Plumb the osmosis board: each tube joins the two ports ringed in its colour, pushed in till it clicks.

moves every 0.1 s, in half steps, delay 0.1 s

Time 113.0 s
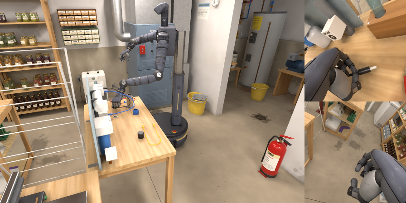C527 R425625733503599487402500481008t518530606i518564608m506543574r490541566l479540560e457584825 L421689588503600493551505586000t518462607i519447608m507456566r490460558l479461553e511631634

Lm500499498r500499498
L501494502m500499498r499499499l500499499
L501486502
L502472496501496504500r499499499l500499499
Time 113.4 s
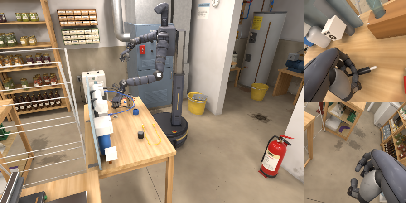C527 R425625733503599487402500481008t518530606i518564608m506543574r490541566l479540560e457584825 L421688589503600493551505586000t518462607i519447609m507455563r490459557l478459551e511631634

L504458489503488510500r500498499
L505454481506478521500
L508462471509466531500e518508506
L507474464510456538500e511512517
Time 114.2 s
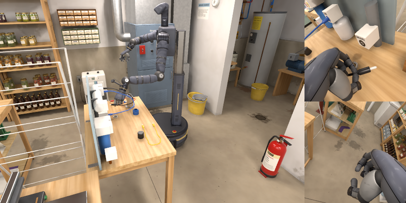C527 R425625733503599487402500481008t518530606i518564608m506543574r490541566l479540560e457584825 L423677576466594496501505600000t518462607i519447608m507455563r490457556l478459551e511634640

L513508449505452513500t502485491i503514490
L508508458501464507500t502483489i504516488
L501506472500478503500t502482488i504517487
L499502486498488501500t502481488i504518487
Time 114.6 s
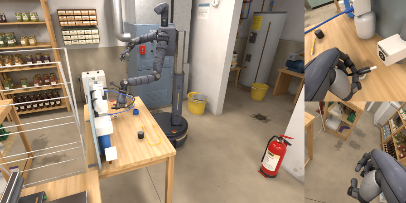C527 R425625733503599487402500481008t518530606i518564608m506543574r490541566l479540560e457584825 L425678565460591487470500595000t518462607i519447608m507455563r490457556l478459551e503633641

hold
L500500500
hold
hold
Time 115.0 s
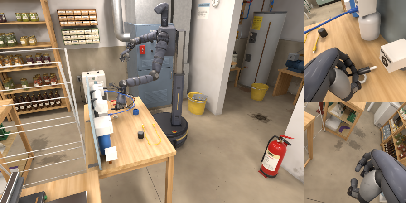C527 R425625733503599487402500481008t518530606i518564608m506543574r490541566l479540560e457584825 L425678564460591485466500594000t518462607i519447608m507455563r490457556l478459551e502633641

L493498498502496496500
L487496493504490492500
L477494490504488489500
L474496490504488489500
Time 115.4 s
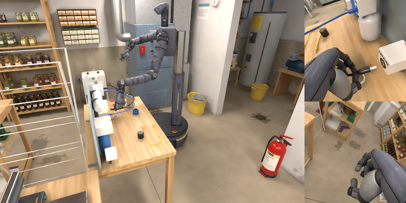C527 R425625733503599487402500481008t518530606i518564608m506543574r490541566l479540560e457584825 L422678563466593485461500592000t518462607i519447608m507455563r490457556l478459551e495630640

L478496492502492493500
L482498494500496497500
L491498495
L493498498t502483489i504517488
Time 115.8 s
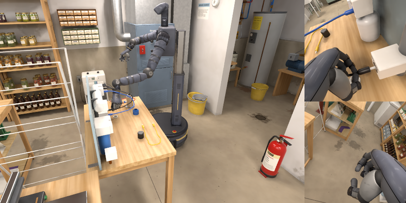C527 R425625733503599487402500481008t518530606i518564608m506543574r490541566l479540560e457584825 L419678561470594485457501590000t518462607i519447608m507455563r490457556l478459551e489626638

Lt502482488
Lt503480487i505519486
L494500499t503478485i505521484
Lt503477484i505521483
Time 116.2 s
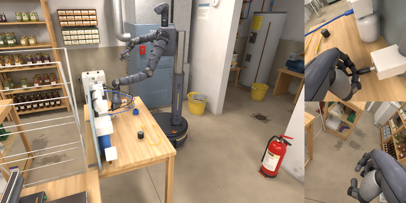C527 R425625733503599487402500481008t518530606i518564608m506543574r490541566l479540560e457584825 L418678561470594485457501590000t518462607i519447608m507455563r490457556l478459551e488626638

hold
hold
hold
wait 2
L494498499498508504500
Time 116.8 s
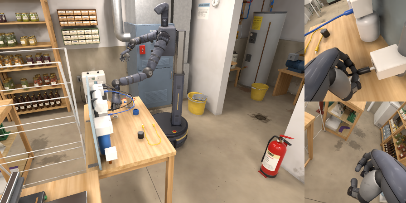C527 R425625733503599487402500481008t518530606i518564608m506543574r490541566l479540560e457584825 L418678561470594485457501590000t518462607i519447608m507455563r490457556l478459551e488626638

L493498498497514510500
L488498497496514511500
L481498495497512510500
L472496494
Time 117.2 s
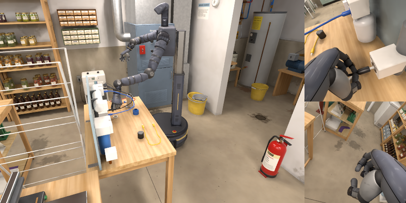C527 R425625733503599487402500481008t518530606i518564608m506543574r490541566l479540560e457584825 L418678561464592486464500593000t518462607i519447608m507455563r490457556l478459551e492627638

L469496493
L461490492
L455486492
L454486493
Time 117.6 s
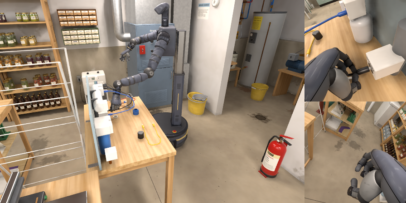C527 R426625733503599487402500480008t518530606i518564608m506543574r490541566l479540560e457584825 L416678560464592487465500594000t517462607i519447608m507455563r490457556l478459551e488625637

R490504500 L461492492i505522483
hold
L468492495
L479492499498504504500
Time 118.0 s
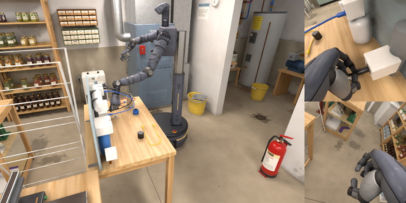C527 R426624733503599487402500481008t518530606i518564608m506543574r490541566l479540560e457584825 L415678560464592487465500594000t516461606i519447608m507455563r490457556l478459551e488625637

L491494502
R494504499 L500496503
R497502500 L505496506
L507496505
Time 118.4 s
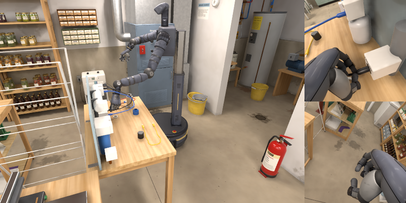C527 R425625733503599487402500481008t518530606i518564608m506543574r490541566l479540560e457584825 L415678560462591486466500594000t517461607i519447608m507455563r490457556l478459551e491627638

R500500500 L502498503500500500500
R502500499 L504498502i505522482
hold
hold
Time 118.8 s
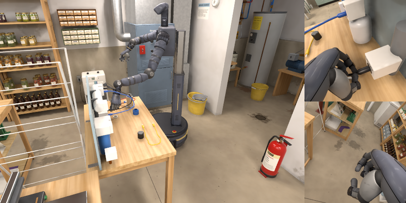C527 R425625733503599487402500481008t518530606i518564608m506543574r490541566l479540560e457584825 L416678560462591486466500594000t517461607i519447609m507455563r490457556l478459551e491627638

Lt503484489i503515488m500500503r500501502l500501501
L504500502t501497497i500501496m500501506r500501504l501501503
R502498503 L502500503t501508501i499491499m500501511r500503507l501502507
Lt501509501i499489499r500502507l500501505
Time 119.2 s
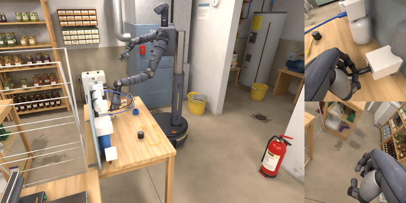C527 R425625733503599487402501481008t518530606i518564608m506543574r490541566l479540560e457584825 L416678560462591486466500594000t517462606i519446608m507456567r490458559l479460553e491627638

Lt501509500i499490500r500501505
R500500500 Lt500504499i499496500r500500502l500500502
Lt500500499r500500502
L498500501
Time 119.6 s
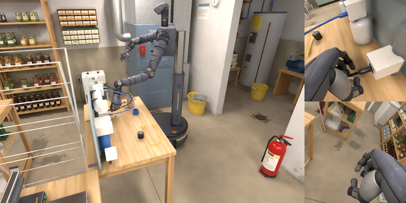C527 R425625733503599487402500481008t518530606i518564608m506543574r490541566l479540560e457584825 L416678560462591486466500594010t518471606i518435607m507456574r490460565l478461558e492628638

Ll501500501
R501500502 L500498503
L501494502l500500501
L504488502
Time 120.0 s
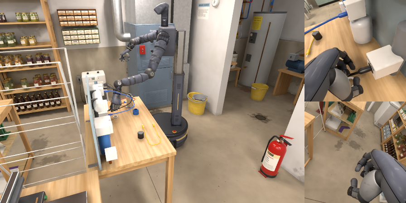C527 R425625733503599487402500481008t518530606i518564608m506543574r490541566l479540560e457584825 L416677561462591486466500594009t518470606i518436607m507456574r490460566l479461559e492628638

L507478505e516506498
L508472514e518508501
L503472530
L498480552
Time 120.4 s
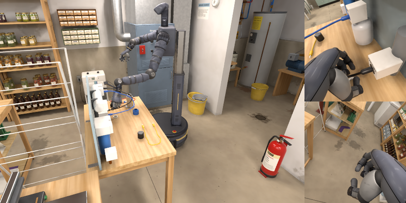C527 R425625733503599487402500481008t518530606i518564608m506543574r490541566l479540560e457584825 L417673563462591486466500594009t518470606i518436607m507456574r490460566l478461559e495630639

L492488577502500496500
L489496600502498493500
L490498614499498486500
R500498500 L491498621497500480500
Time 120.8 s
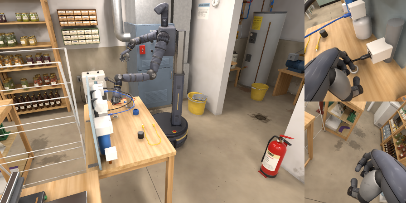C527 R425625733503599487402500481008t518530606i518564608m506543574r490541566l479540560e457584825 L416671581465593487465501594009t518470606i518436607m507456574r490460566l478461559e496635651

L491498621488502479500e500512546
L494504619479504483500e514512525
L507512603480500498500e534514514
L521518582488496514500e548516506
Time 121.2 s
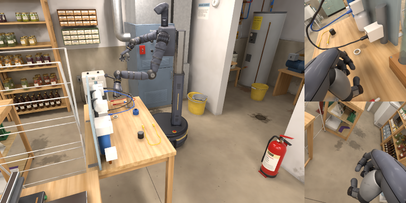C527 R425625733503599487402501481008t518530606i518564608m506543574r490541566l479540560e457584825 L415671607477594477467515593009t518470606i518436607m507456574r490460566l478461559e499637658

L532524557501490524500e554514498
R502500499 L534530534508486527500e552510495
R500500500 L524526514508490519500e538506490
L514518505506496511500e521502488
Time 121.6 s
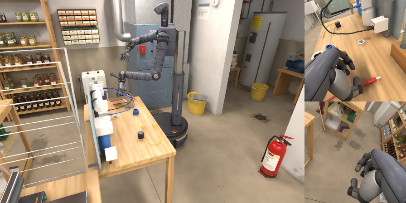C527 R425625733503599487402500481008t518530606i518564608m506543574r490541566l479540560e457584825 L422676618464590474458509590009t518470606i518436607m507456574r490460566l478461559e509640657

Le509500493
L500502500
L500500500
hold
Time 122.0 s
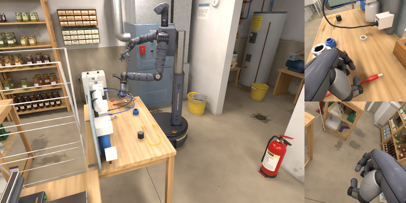C527 R425625733503599487402500481008t518530606i518564608m506543574r490541566l479540560e457584825 L422677618461589476457506590009t518470606i518436607m507456574r490460566l478461559e511640656

L500502500
L495508497
L488516494
L481530492
L477542490
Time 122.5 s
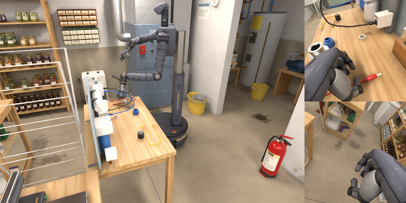C527 R425625733503599487402500481008t518530606i518564608m506543574r490541566l479540560e457584825 L420681617461589476457506590009t518470606i518436607m507456574r490460566l478461559e508639656

L477546490
L483542491
L491536495
L499528498
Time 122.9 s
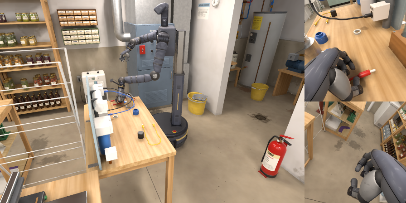C527 R425625733503599487402500481008t518530606i518564608m506543574r490541566l479540560e457584825 L416691615461589476457506590009t518470606i518436607m507456574r490460566l478461559e503639657

L500518500
L500510500
hold
hold
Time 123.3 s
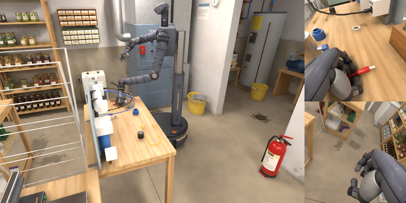C527 R425625733503599487402500481008t518530606i518564608m506543574r490541566l479540560e457584825 L416693615461589476457506590008t518470606i518436608m507456574r490460566l478461559e503639657

Li500501501
hold
Lt500496500i501503500
Li501505500
Li501505500
Lt500498500i500505500
Li500505500
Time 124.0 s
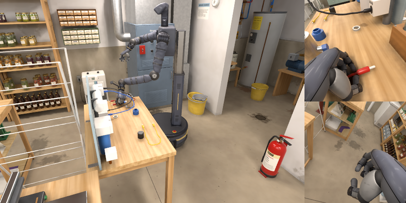C527 R425625733503599487402500481008t518530606i518564608m506543574r490541566l479540560e457584825 L416693615461589476457506590002t518466606i519441608m507456574r490460566l478461559e503639657

Lt499498500i500505500
Lt500498501i501505500
Lt500497500i501505499
Lt500496500i501506499
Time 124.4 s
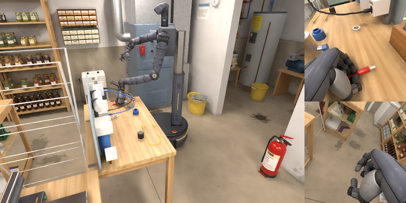C527 R425625733503599487402500481008t518530606i518564608m506543574r490541566l479540560e457584825 L416693615461589476457506590000t518464607i519446609m507456574r490460566l478461559e503639657

Li501506498
Lt500496498i501505497
L500502500t501490494i502511493m500500497r500500497l501500498
Lt501487493i502512491
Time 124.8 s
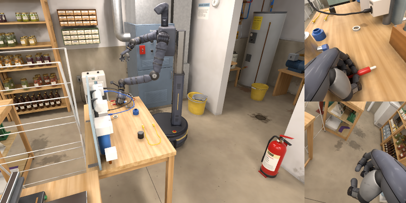C527 R425625733503599487402500481008t518530606i518564608m506543574r490541566l479540560e457584825 L416693615461589476457506590000t518464607i519447610m507456574r490460566l478461559e503639657

Lt501488493m500500497r500500497l501500497
Lt501488493i503512491m500500497r500500497
Lm500500497r500500497l501500498
Lm500500497r500500497l500500498
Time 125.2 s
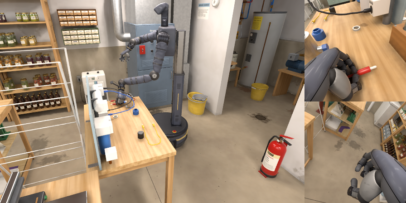C527 R425625733503599487402500481008t518530606i518564608m506543574r490541566l479540560e457584825 L416693615461589476457506590000t518463607i519447609m507456570r490460562l479461556e503639657

L502500499i503512492m500500497r500500497l500500498
Lm500500497l500500498
Lm500500497r500499497l500499498
L499498498m500500497l500499498
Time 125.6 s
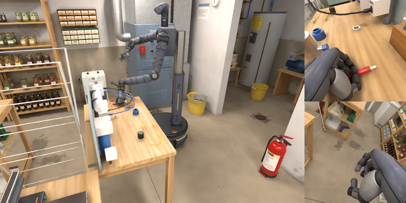C527 R425625733503599487402500481008t518530606i518564608m506543574r490541566l479540560e457584825 L416693615461589476457506590000t518463607i519447609m507456565r490460559l479460553e503639657

L500490500m500499498
L498476501500500503500m500499498r499499499l500499499
L500450503498500507500l500499499e514500492
L499424506496500511500r500499499e519502488
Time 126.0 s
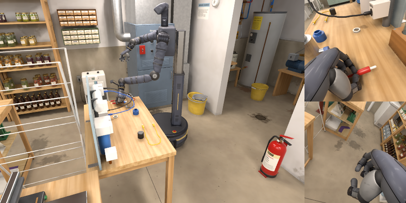C527 R425625733503599487402500481008t518530606i518564608m506543574r490541566l479540560e457584825 L416688615459588475457505590000t518463607i519447609m507455563r490459557l478459552e505639657

L501400507495500514500r500498499l500499499e521504491
L499384508492500516500t501486492i503514490e519502492
L500374510489500521500t502484490i504515489e517500492
L503372513488502524500t502482488i504517487e515500493
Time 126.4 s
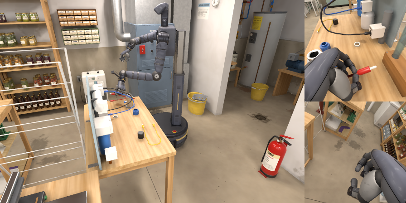C527 R425625733503599487402500481008t518530606i518564608m506543574r490541566l479540560e457584825 L416663617448580471456505590000t518463607i519448609m507455563r490457556l478458551e509639655

L505372513487504525500t502480487i504519485e512500493
L507372515487504528500t503478485i505520483e505500491
L507372515487502528500t503477484i505521482e500498490
L508372514485502527500e491496489
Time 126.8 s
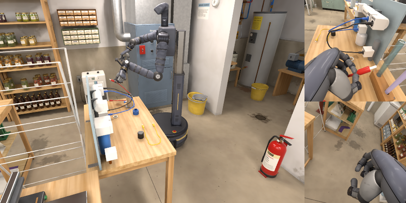C527 R425625733503599487402501481008t518530606i518564608m506543574r490541566l479540560e457584825 L417634620433565465458504590000t518462606i519448608m507455563r490457556l478458551e510639653

L507372515485502527500e481494489
L506374518485500527500e471492492
L504374522484496522500e453494521
L504376528485492520500e437494536
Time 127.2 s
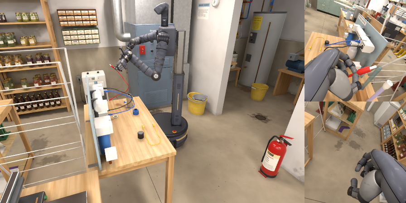C527 R425625733503599487402500481008t518530606i518564608m506543574r490541566l479540560e457584825 L418606624422547459456506590000t518462606i519448608m507455563r490457556l478458551e504637653

L508380542484490515500e425486531
L516386553484488512500e418476526
L531398565485486507500e424474529
L546410575487488503500e436478555
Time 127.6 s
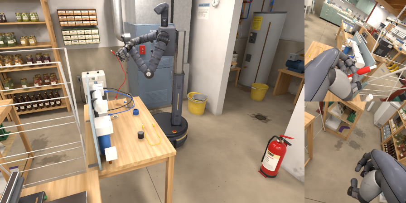C527 R425625733503599487402501481008t518530606i518564608m506543574r490541566l479540560e457584825 L422581634423535447448512585000t518462606i519448608m507455563r490457556l478458551e487633660

L566426581487488500500e461490586
L580440582486488498500e484498599
L587454579485488497500e498500578
L586466567485488497500e498498540
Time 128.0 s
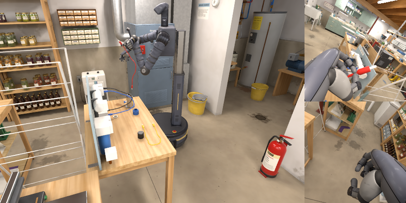C527 R425625733503599487402500481008t518530606i518564608m506543574r490541566l479540560e457584825 L439566651428530438441520578000t518462606i519448608m507455563r490457556l478458551e481631678

L568480548489492496500e497498515
R500500497 L545492528492494496500e494496499
L521498514e495498494
hold
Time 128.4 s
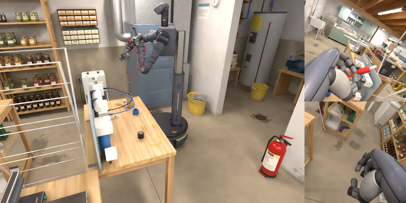C527 R425625733503599487402500481008t518530606i518564608m506543574r490541566l479540560e457584825 L450564659431528433438526574000t518462606i519448608m507455563r490457556l478458551e480631680

Lt503479486i505520484
Lt502483489i504517488m500499499r500499499
Lt501487493i503513492l500500499
Lt501489494i503511493
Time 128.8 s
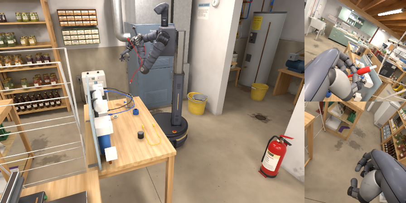C527 R425625733503599487402500481008t518530606i518564608m506543574r490541566l479540560e457584825 L450564659432528433438526574000t518463607i519448609m507454562r490456555l478458550e480631680

hold
Li503512492m500501501l501500501
hold
Lr500500501
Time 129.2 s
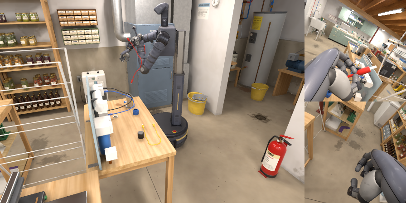C527 R425625733503599487402500481008t518530606i518564608m506543574r490541566l479540560e457584825 L450564659432528433438526574000t518463607i519448609m507455562r490456555l478458550e480631680

hold
hold
hold
hold
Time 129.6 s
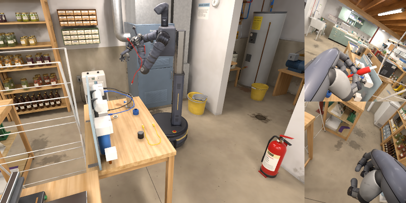C527 R425625733503599487402500481008t518530606i518564608m506543574r490541566l479540560e457584825 L450564659432528433438526574000t518463607i519448609m507455563r490456556l478458551e480631680

hold
B500500499
B500500495
B500500488
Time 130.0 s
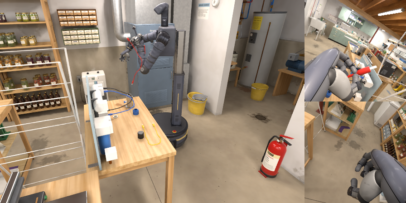C527 R425625733503599487402500481008t518530606i518564608m506543574r490541566l479540560e457584825 L449564659431528433438526574000t518463607i519448609m507455563r490456556l478458551e480631680

B500500479
B500500471
B500500463
B500500456
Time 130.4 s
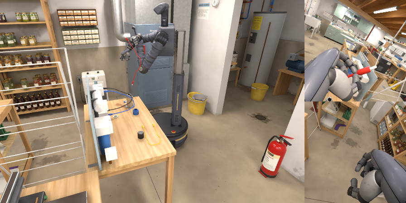C527 R425625743502599487401500489008t518530606i518564608m506543574r490541566l479540560e466584832 L444564667426528439445526579000t518463607i519448609m507455563r490456556l478458551e476631685

R501500502 B500500449
L501498502 B500500443
L500498503 B500500437
B500500432
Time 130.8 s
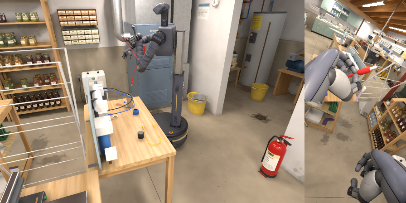C527 R429625763500599487400500506008t518530606i518564608m506543574r490541566l479540560e484584844 L434564685417528452459526587000t518463607i519448609m507455563r490456556l478458551e469631697

R501500502 B500500428
B500500424
B500500421
B500500419
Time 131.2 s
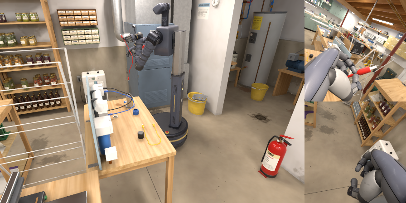C527 R440625788497599487404500529008t518530606i518564608m506543574r490541566l479540560e512584854 L427564711408528472480526594000t518463607i519448609m507455563r490456556l478458551e464631715

B500500418
B500500417
B500500418
B500500419
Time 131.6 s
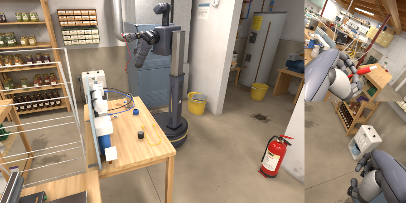C527 R457625811493599488414500552008t518530606i518564608m506543574r490541566l479540560e543584858 L426563740404528496504526596000t518463607i519448609m507455563r490456556l478458551e462631735

B500500421
B500500425
B500500429
B500500434
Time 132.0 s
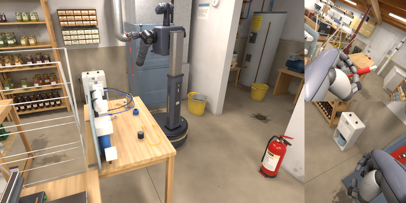C527 R478625829491599490429500570008t518530606i518564608m506543574r490541566l479540560e572584854 L431563766406528518526526593000t518463607i519448609m507455563r490456556l478458551e465631753

B500500439
B500500445
B500500451
B500500459
